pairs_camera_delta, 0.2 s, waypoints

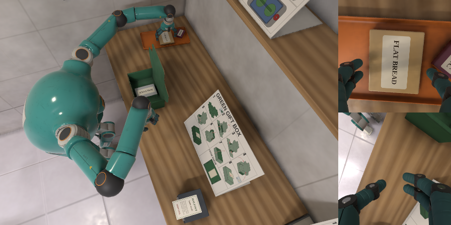R -94 61 1066, 5 38 92, 64 -72 26, 29, tips 0 -23 145, 12 22 146, -12 23 147. L -21 -525 1526, -10 31 95, 97 -18 16, 112, tips 0 65 145, 12 -63 147, -12 -64 147. Base. Camera 1979, 3 -47 -88

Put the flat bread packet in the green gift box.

R: position x=+0 y=+0 z=+0 grip=+1 thumb thumb_x=+0 thumb_y=+0 thumb_z=+0 index index_x=+0 index_y=+0 index_z=+0 middle middle_x=+0 middle_y=+0 middle_z=-1 | L: position x=+0 y=+5 z=+10 rotation rx=-0.1 ry=+0.1 rz=+0.0 grip=+1 thumb thumb_x=+0 thumb_y=+0 thumb_z=+0 index index_x=+0 index_y=+0 index_z=+0 middle middle_x=+0 middle_y=+0 middle_z=+0 | base forward=+0 left=+0 turn_left=+0.0
